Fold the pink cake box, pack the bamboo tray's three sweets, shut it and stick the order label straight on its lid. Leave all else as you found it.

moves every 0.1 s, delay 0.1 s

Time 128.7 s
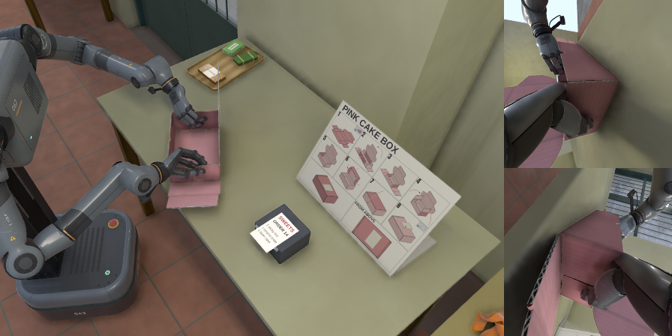C550 R457764464591541509491499600000t516537623i524551625m506551624r487547620e350753380 L451768525570571511489496599004t516455621i525435623m506434623r486434620e339738583

hold
L501512499500501498500
L501516499500502497500
R502510500 L501519500499503497500t506472484i499514496
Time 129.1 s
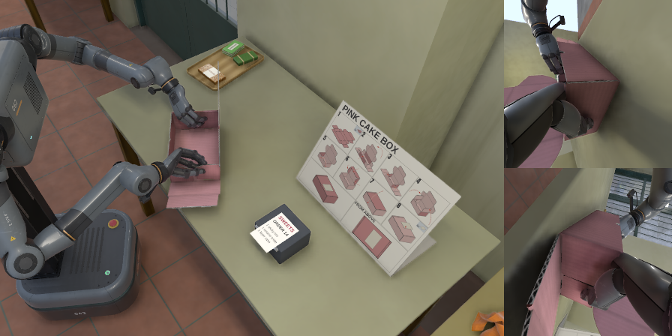C550 R457764464591541509491499600000t516537623i524551625m506551624r487547620e350753380 L451768525571570510489496599004t516455621i525436623m506434623r486434620e338738583

L501521500499503497500
L501522500
hold
hold
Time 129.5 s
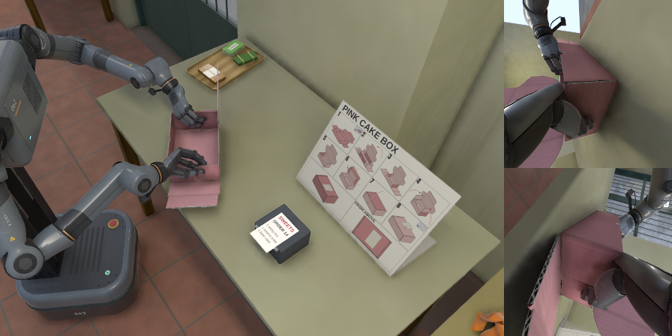C550 R457764464591541509491499600000t516537623i524551625m506551624r487547620e351753380 L451768525571569509490498599004t515456622i525437623m506435623r486435620e338738583

L502516501499503500500
R503510500 L502510501499504502500e500499501
L502505500499503502500e502498501
L503500500499503503500e504496502
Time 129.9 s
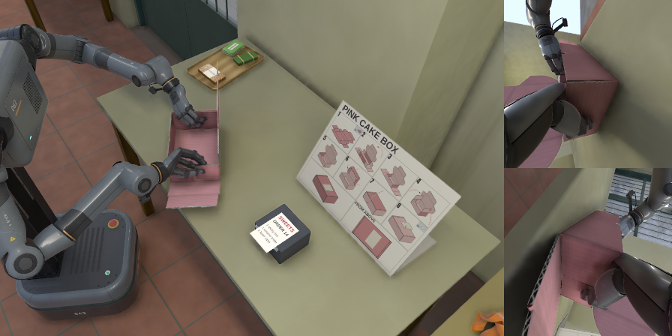C550 R457764464591541509491499600000t516537623i524551625m506551624r487547620e351753380 L451768525569572507491499600004t514456621i525436623m506435623r486435620e339737584

L502500499
L502500499
hold
hold
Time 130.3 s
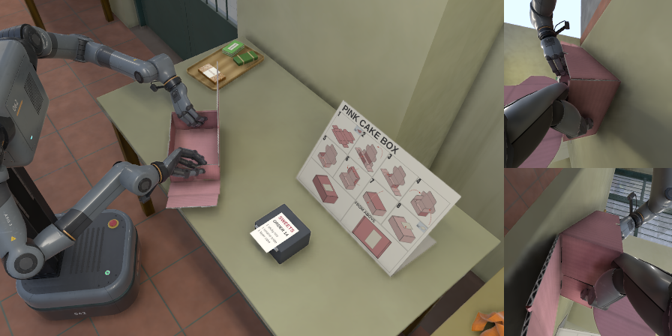C550 R457764464591541509491499600000t516537623i524551625m506551624r487547620e350753380 L451768525567574505493499600004t515455621i525436624m506434623r486435620e340736584

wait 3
R502509499t501511497i499492497m500497499r500499500
R502507499t500499500i500499500m500499500r500501500
R503506499i500501500m500501500
R503504499t500499500i500502500m500502500r500502500
R502503499t500499500i500503500m500503500r500503500 Lt505472484i499515494m500505498
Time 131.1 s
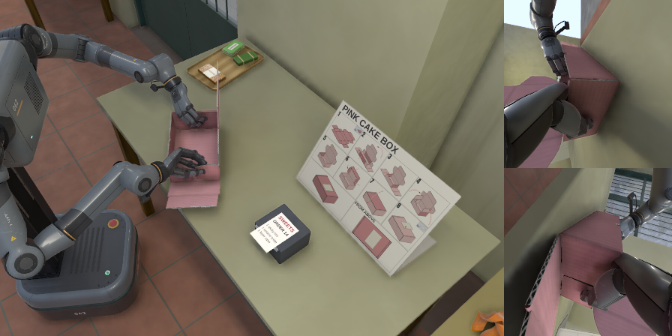C550 R457764464590542509491499600000t516535623i524551625m506551624r487547620e350753380 L451768525567574505494499600004t515455621i525435624m506434623r486435620e340736584

R500500499t500498500i500503500m500503500r500504500
R494490498t501491500i501512500m500510500r499513501
R488480497t501487500i502516500m500513500r499516501
R485474497t501483500i502519499m500517500r498518501
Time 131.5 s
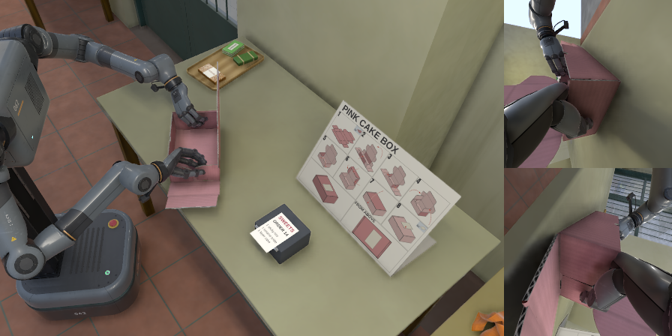C550 R456763464590542509491500600009t516532623i524557625m506557624r487553620e350752379 L452768525567574505494499600004t515455621i525435623m506434623r486434620e340736584

R485475497t500482501i502518500m500518501r498517501
R487480493500500503500t500482501i502517500m500520501r498518501e498494490
R491485488500499507500t500485500i501515500m500517500r498520500e502488485
R495491482500499512500t500492500
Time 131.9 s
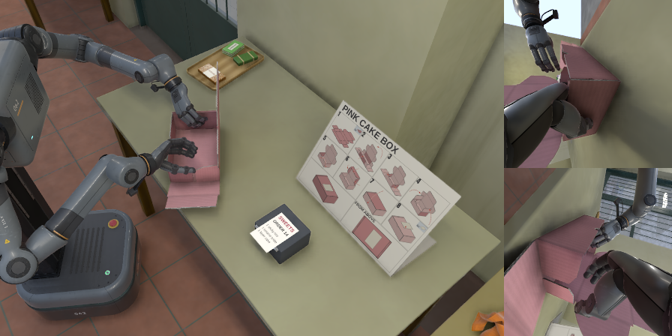C550 R450752462590543509491499600053t517510624i527581625m506579625r485576621e348750375 L451768525567574505494499600004t515455621i525435623m506434623r486434620e340736584

R498495478500499515500t500498500 Lt505473485
R500497476500499517500t500501500
R500498476500500518500
R500498476500500517500
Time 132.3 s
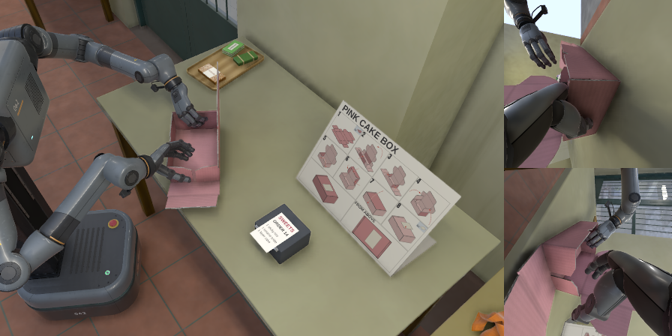C550 R448750453579561510490497599070t517503624i527590625m506590624r484590621e352740365 L452768525567574505494499600004t515455621i525435623m506434623r486434620e340736584

R500498476500499517500
R500498476500499517500
R500498476500499517500
R501498476500499517500
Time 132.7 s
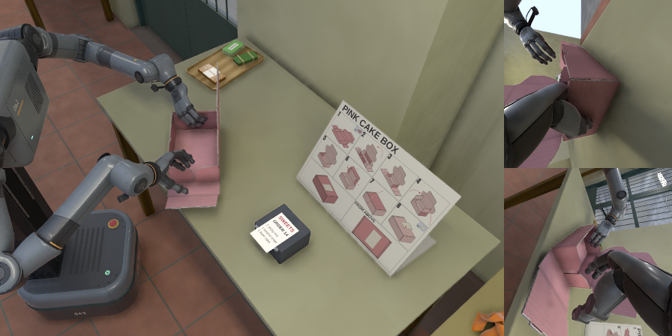C550 R448750443563577510490495599070t517504624i527590625m506590624r484590621e356729359 L452768525567574505494499600004t515455621i525435623m506434623r486434620e340736584

R501498478500499516500
R500498487501500510500
hold
R499501500500500501500
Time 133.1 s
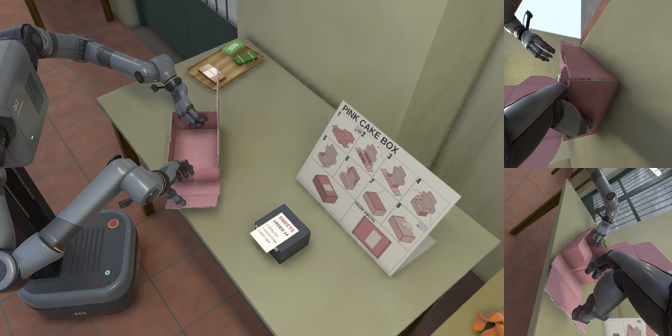C550 R447749433542590511490492599070t517504624i527590625m506590624r484590621e359724357 L452768525567574505494499600004t515455621i525435623m506434623r486434620e340736584

hold
hold
hold
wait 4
R498499500
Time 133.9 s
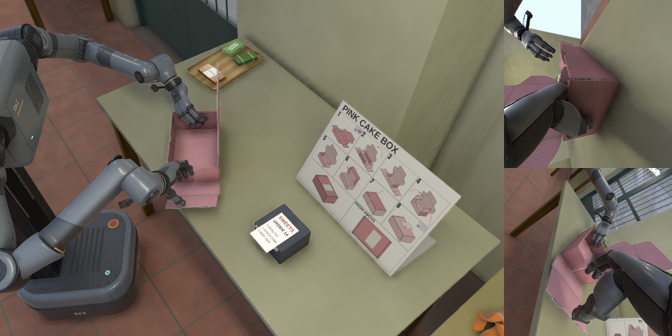C550 R447749433542590511491492599070t517504624i527590625m506590624r484590621e360724357 L452768525567574505494499600004t515455621i525435623m506434623r486434620e340736584

R497497500
R497497500
R498498500
hold
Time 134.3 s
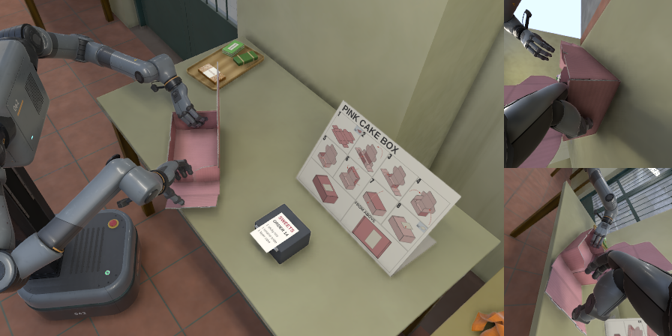C550 R446748433542590511491492599070t517504624i527590625m506590624r484590621e359723357 L452768525567574505494499600004t515455621i525435623m506434623r486434620e340736584

hold
R501500497500501501500
R503502486501503507500
R506504475503505512500
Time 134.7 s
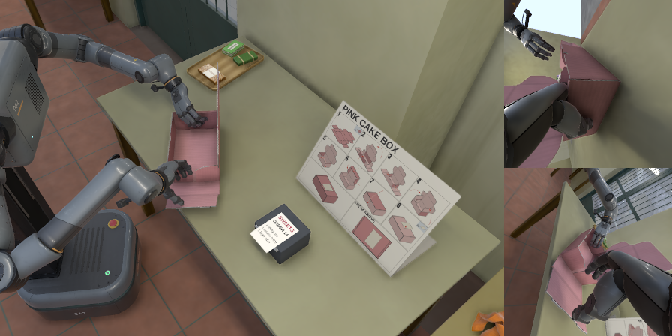C550 R446748433541590511491492599070t517504624i527590625m506590624r484590621e359723356 L452768525567574505494499600004t515455621i525435623m506434623r486434620e340736584

R508505469504506515500
R508505468504507516500 Lt505474486m500506498
R507505469503507516500
R507506470503507515500
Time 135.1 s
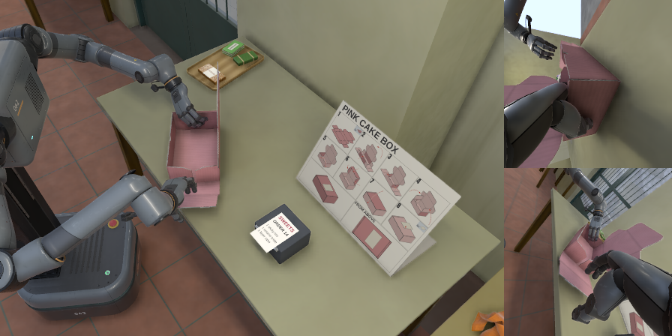C550 R449751419520597514504485599070t517504624i527590625m506590624r484590621e360722356 L452768525567574505494499600004t515455621i525435623m506434623r486434620e340736584

R507510472504506513500
R506517476506505510500
R503531485509503505500
R500540494510501501500
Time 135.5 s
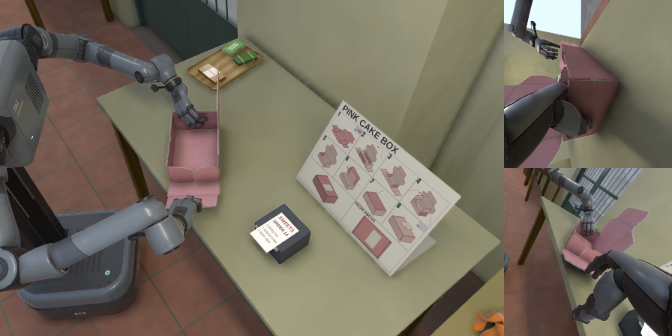C550 R451757407504598521515479597070t517504624i527590625m506590624r484590621e363722357 L452768525567574505494499600004t515455621i525435623m506434623r486434620e340736584

R499528505507500499500
R499510512504500499500
R499500510
R500499504
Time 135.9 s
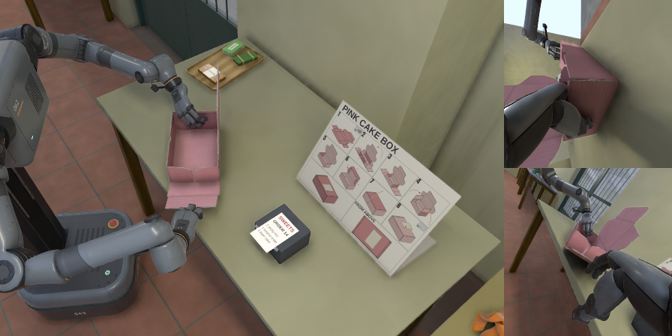C550 R451767410504595530515469594070t517504624i527590625m506590624r484590621e361729361 L452768525567574505494499600004t515455621i525435623m506434623r486434620e340736584

hold
hold
hold
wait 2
R499491508505500499500
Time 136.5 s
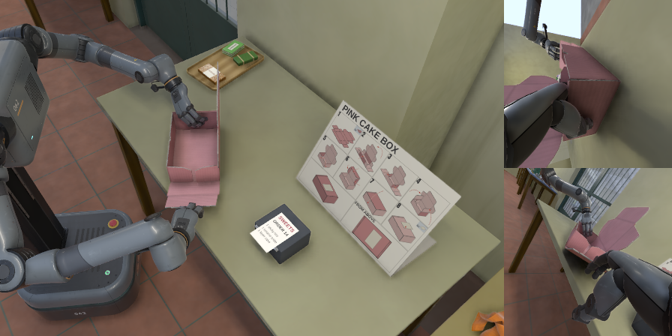C550 R451767411504595530515470594070t517504624i527590625m506590624r484590621e361729361 L452768525567574505494499600004t515455621i525435623m506434623r486434620e340736584

R498482516510500498500
R497480520512500498500
R498483523513500498500
R500487527514499498500
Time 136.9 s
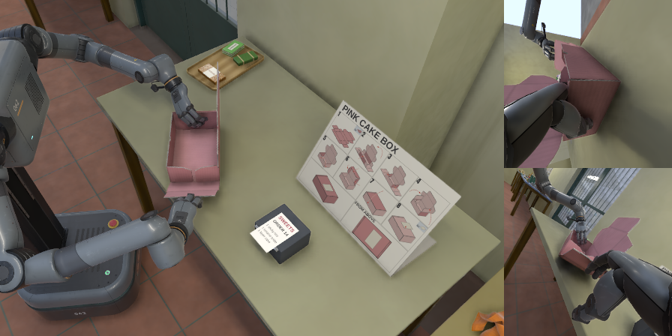C550 R450760417506591541515458590069t517504624i527590625m506590624r484590621e360731362 L452768525567574505494499600004t515455621i525435623m506434623r486434620e340736584

R502490530514497498500
R505495534515495498500
R506499536515494498500m500501501
R507499537514493499500
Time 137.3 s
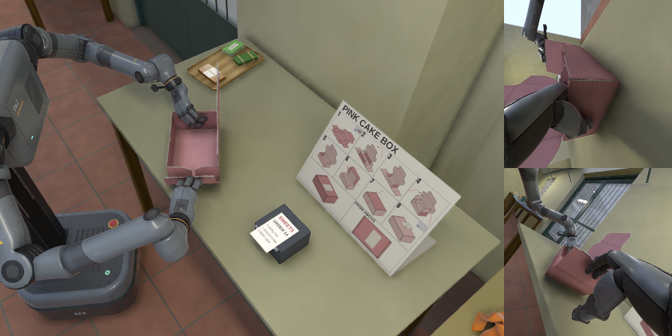C550 R451756428507581558511442581069t517504624i527590625m506590624r484590621e362738368 L451768525567574505494499600004t515455621i525435623m506434623r486434620e340736584

R507499537512492499500e521508524
R507500535509493500500
R505500531506495500500
R503501528503496500500
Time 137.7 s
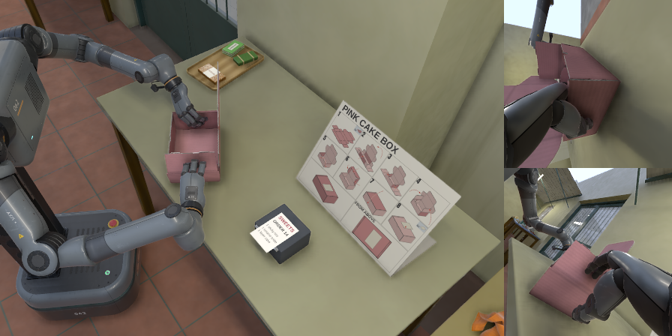C550 R454755447500567574501426567070t517504624i527589625m506591625r484590621e371742379 L452768525567574505494499600004t515455621i525435623m506434623r486434620e340736584

R501503526500496500500
R500503527493498499500
R499503528487500499500m500500499
R498504523483500499500m500502500
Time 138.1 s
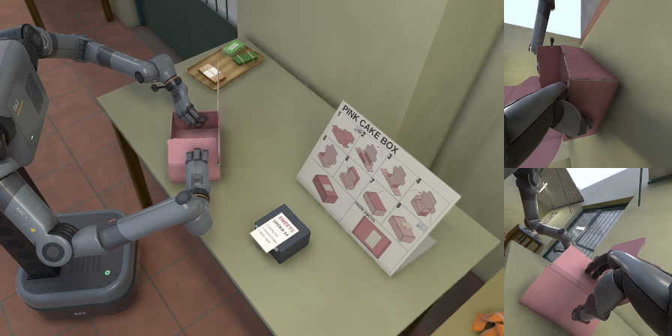C550 R455756457496566575497425566069t517504624i527590625m506589625r484590621e376743385 L452768525567574505493499600004t515455621i525436623m506434623r486434620e340736584

R499504516481500499500
R499504511481500499500 Lt504474487r501504499
R499504509483500499500m500501500e512485494
R500503505489500500500
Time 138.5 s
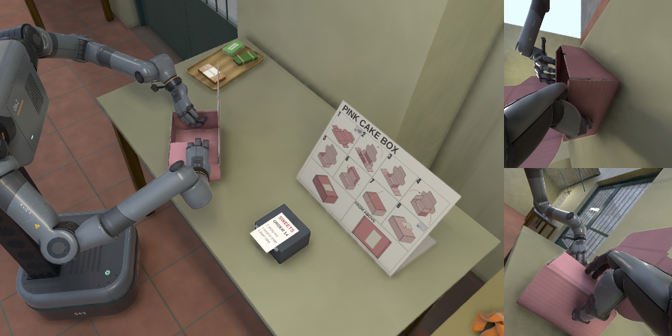C550 R454757466497583556496444583070t517504624i527590625m506590624r484590621e380738384 L452768525567574505493499600004t514455621i525435623m506434623r486434620e340736584

hold
hold
hold
Rm500499501
hold
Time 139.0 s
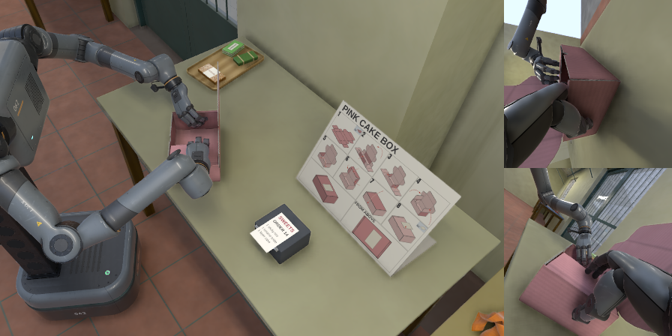C550 R454759467497589545496455589070t517504624i528590625m506591624r484590621e383735383 L451768525567574505493499600004t514455622i525435623m506434623r486434620e340736584

Rm500498500
hold
hold
R500503501496500497500t500503500i500495500m500495500r500495500
R500506502491500495500
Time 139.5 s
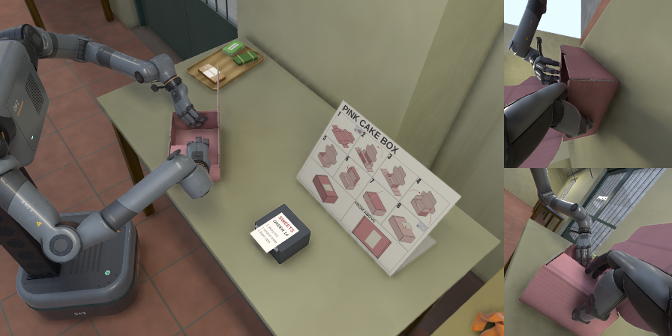C550 R454759467497589545496455589070t517504624i528590625m506591625r484590621e383735383 L451768525567574505494499600004t514455622i525435623m506434623r486434620e340736584

R500507503490500495500i500495500m500495500r500495500
R500508502490500495500t500503500i500501500m500501500r500495500
R500508501489501492500i500501500m500502500r500495500
R499507500488502489500t500503500r500495500
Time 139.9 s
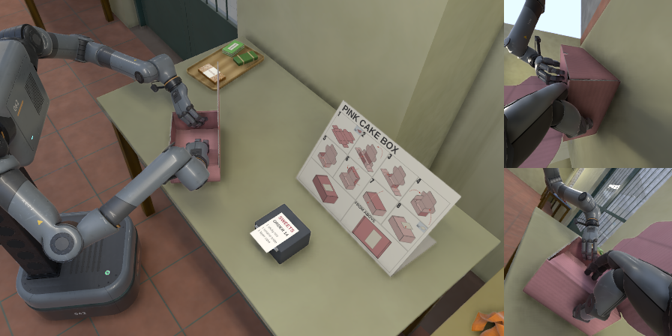C550 R454762467504595532493468595063t517507624i527586625m506587625r484584621e384734382 L451768525567574505494499600004t514455622i525435623m506434623r486434620e340736584

R499508500488502488500t500503500r500495500
R499508500488502488500t500503500r500495500
R499508499489503488500t500503500r500495500
R499507499491503488500t500503500r500495500
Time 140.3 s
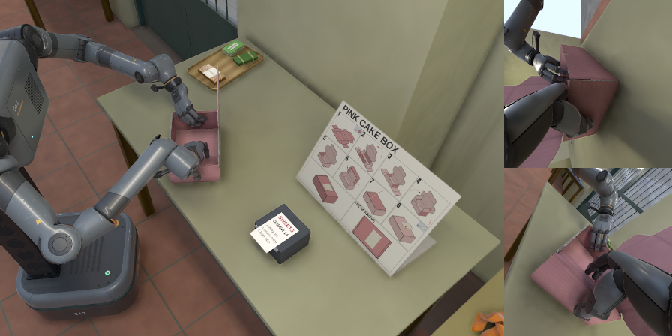C550 R455765467521597514492487599061t517510624i527587625m506589625r485578621e383732379 L451768525567574505494499600004t514455622i525435623m506434623r486434620e340736584

R500506499492503488500t500503500r500495500
R500505498492503489500t500503500r500495500
R500504497494502491500t500503499r500495500
R500503497497501494500t500503499r500495500
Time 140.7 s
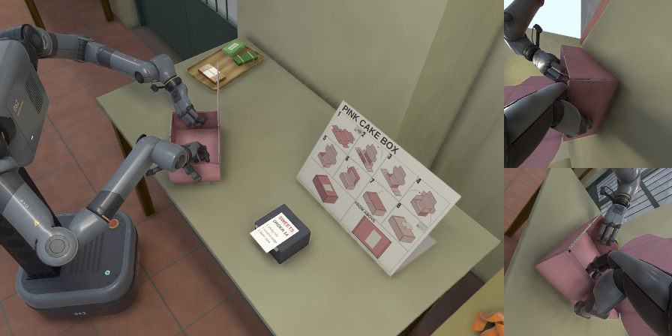C550 R455767466538592501495501600058t517514624i527588625m506589625r485571621e381733377 L451768525567574505493499600004t514455622i525435623m506434623r486434620e340736584

R501502497498501495500t500504500r500499500
R501502496498501495500t500504500r500500499
R501502495501500497500
R502502494503499499500t500503500
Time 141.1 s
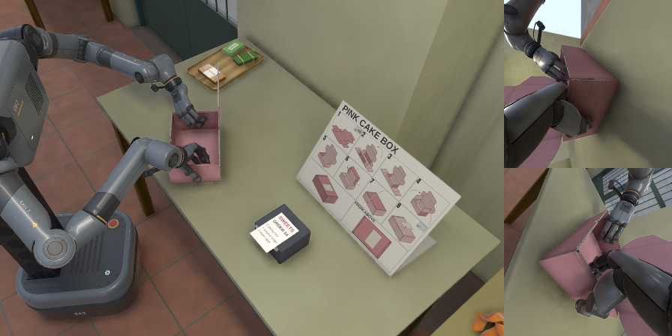C550 R455767465546589497496505600054t517518624i527588625m506589625r485571621e379733376 L452768525567574505493499600004t514455622i525435623m506434623r486434620e340736584

R503501494504499500500t500503500i500499500r500500501 Lt504475486m500507497
R503501494504498501500r500500501
R502500495503498501500t500502500i500499500r500499500
R502500497503499500500t500502500
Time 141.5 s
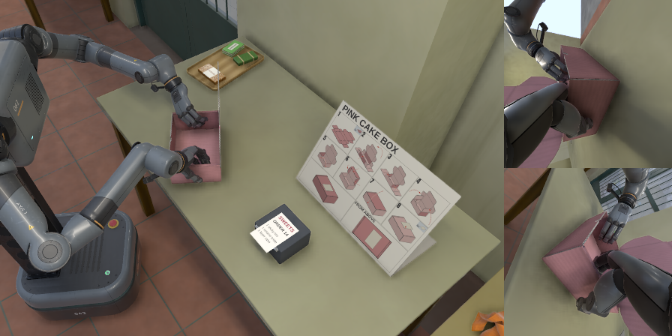C550 R456768463546589503494500600051t517521623i527589625m506589625r485574622e377733374 L452768525567574505493499600004t514455621i525435623m506434623r486434620e340736584

R502501498503499500500
R501500498503499500500t500502500r500498499
R501500498503499500500
R501500499503499500500t500502500r500499499
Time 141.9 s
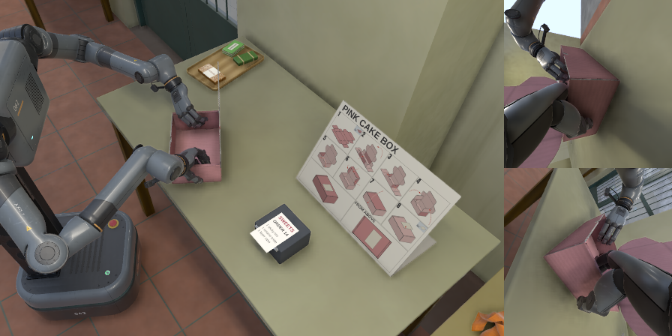C550 R456768462546588508492495600049t517523623i527589625m506589625r485575622e375733373 L452768525567574505493499600004t514455621i525435623m506434623r486434620e340736584

R501500499503499501500
R501500498503498501500t499502500r500499500
Rr500499500
R500499499501500500500r500499500
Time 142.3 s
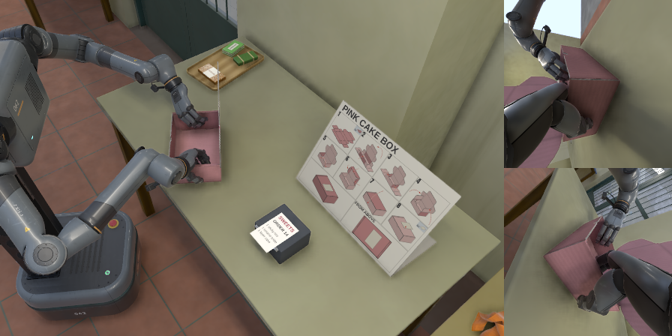C550 R456768462545588513489491599047t517525623i527589624m506589625r485576621e375733372 L452768525567574505493499600004t514455621i525435623m506434623r486434620e340736584

Rt500502500i500499500r500499500
hold
hold
Rt500502500r500499500
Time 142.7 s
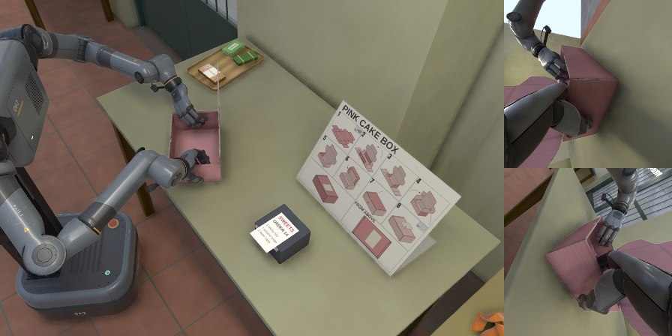C550 R456768462545588514489490599045t517527623i528590624m506589625r485576621e375733372 L452768525567574505493499600004t514455621i525435623m506434623r486434620e340736584

hold
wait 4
Ri500496501m500499500r499507500
Rt501512496i499489500m500495499
Rt503524490i499481499m500491499
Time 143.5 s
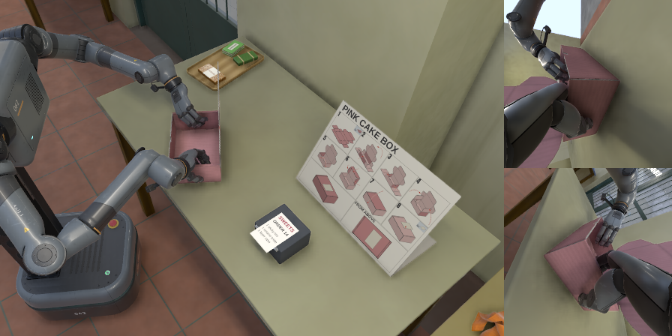C550 R456768462545588514489490599044t517529623i528590625m506589625r485578621e375733372 L452768525567574505493499600004t514455621i525435623m506434623r486434620e340736584

Rt504529486i498477498m500490499r500500499
Rt503523489i499483498r500495499
Rt503522490i499483497m500492499r500495499
R499499503500500499500i499482497m500493499r500495500
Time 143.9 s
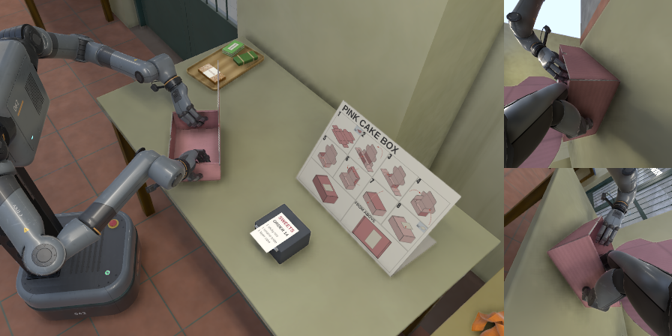C550 R456768461545588514489490599020t517542619i526579624m506578623r484581621e374733372 L452768526567574505493499600004t514455621i525435623m506435623r486435620e340736584

R498500503500499492500t504523490i499481497m500493499r500495500
R497501503500499486500r500495500
R497500502500499490500t504525488i499482496m500494498r500496500
Rt504525487i499482496m500494498r500496500
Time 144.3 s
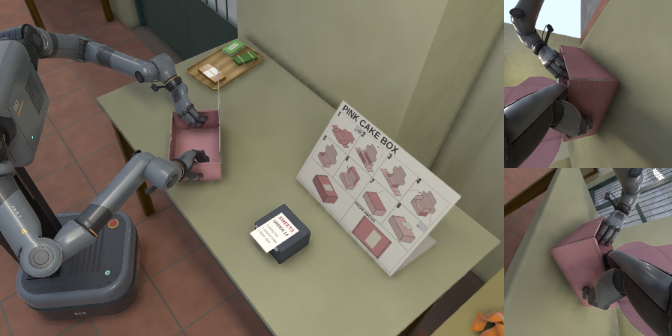C550 R457769461554583513488492599016t517543620i526576624m506575624r485574620e371734371 L452768526567574505493499600004t514455622i525435623m506435623r486435620e340736584

R499499503500500499500t504525487m500494499r500496500
R499500504r500496500
Rt505524488m500495499r500496499
Rt505525487i499487497r500496499
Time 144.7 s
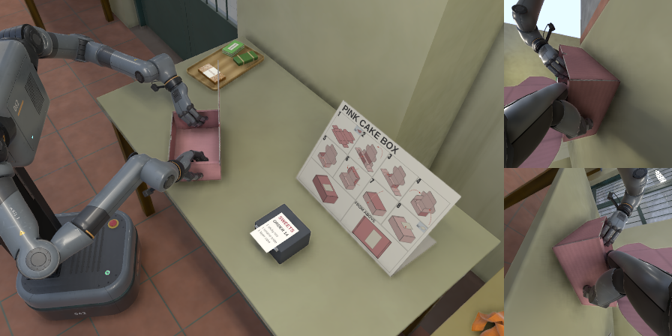C550 R456769461557581513488492599008t516546620i526570623m506571623r485570621e370735370 L452768526567574505493499600004t514456622i525436623m506435623r486435620e340736584

Rm500495499
Rt505524487i499488497
Rt505524487m500496499r500496500
hold
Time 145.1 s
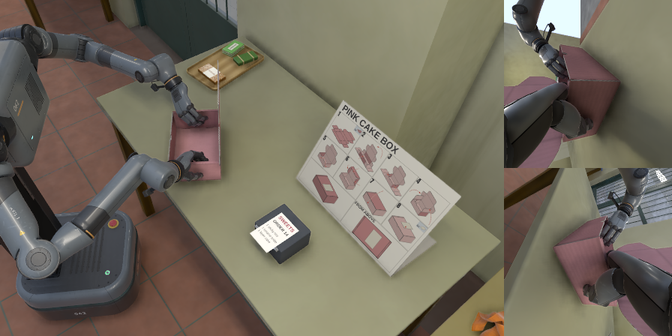C550 R456769461557581513488493599004t517548620i525567623m506569623r485569621e370735370 L452768526567574505493499600004t514456622i525436623m506435622r486435620e340736584

Rr500496499
Rr500497499
hold
R499500504498501498500r500496499
R500501504496504496500
R499501504495505496500
R499502504494505496500
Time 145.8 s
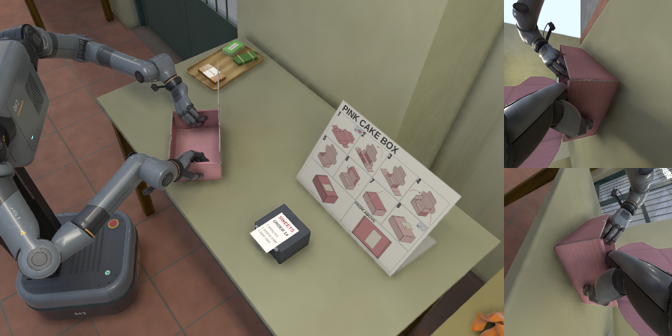C550 R457769461559580508491497600004t517548620i525568623m506569623r485569621e370736371 L452768526567574506493499600004t514456622i525436623m506435622r486435620e340736584

R500504503496504495500
R500507502498502495500t505524487i500489497
R499511502499500496500i500490497
R499514501500499497500 L500500496
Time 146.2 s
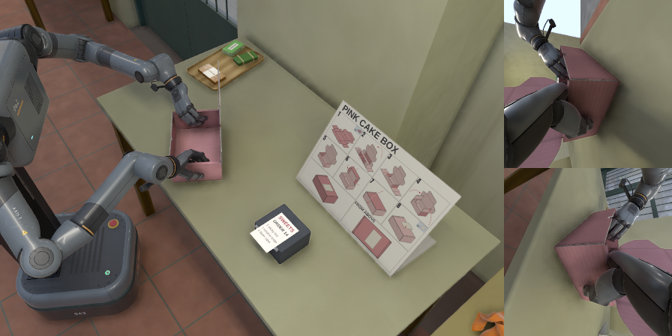C550 R457769461565576500496503600004t516548620i525567623m506569623r485569621e369739373 L451768526567574506493499600004t514456622i525436623m506435623r486435620e340736584

R499519501501499497500t506526486i499487497m500496499r500497499
R499522500501499497500t506526485i499488497
R500522500500499497500
R500522500
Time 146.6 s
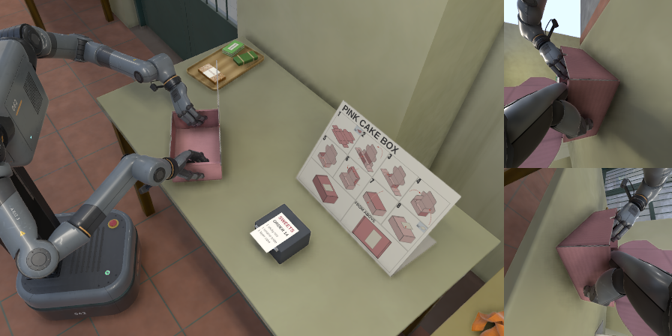C550 R457770462567574501496501600004t515547621i525566623m506568623r485569621e367740373 L451768526567574506493499600004t514456622i525436623m506435622r486435620e340736584

hold
hold
R501516500499498500500
R502510500499497503500r500496499
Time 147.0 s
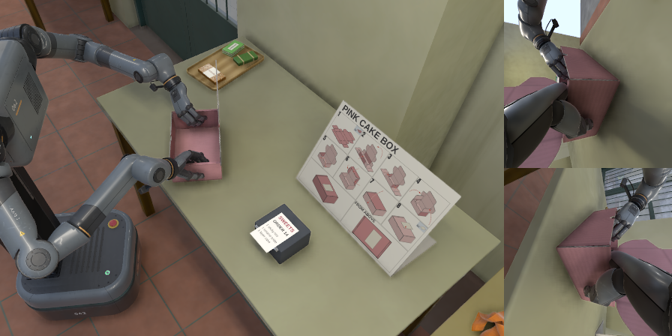C550 R456770461567574502497501600004t514547620i525566623m506568623r485569621e367740373 L451768526567574506493499600004t514456622i525436623m506435622r486436620e340736584

R502504500500497504500
R502500500500498505500
R501499501i499487496
hold
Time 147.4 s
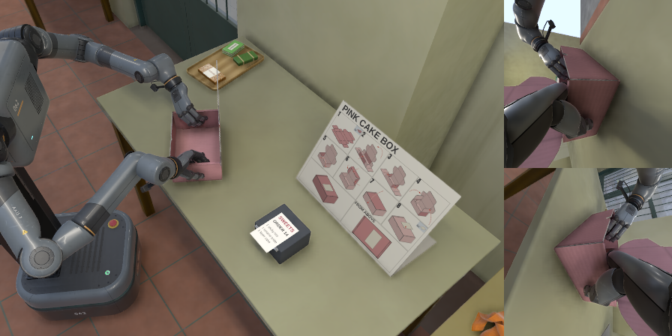C550 R457770461561579502495501600004t515548620i525567624m506569623r485569621e370737372 L452768526567574506493499600004t514456622i525436623m506435622r486435620e340736584

hold
hold
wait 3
R505497498 L504497492
R511494493501499500500 L510494487499500500500
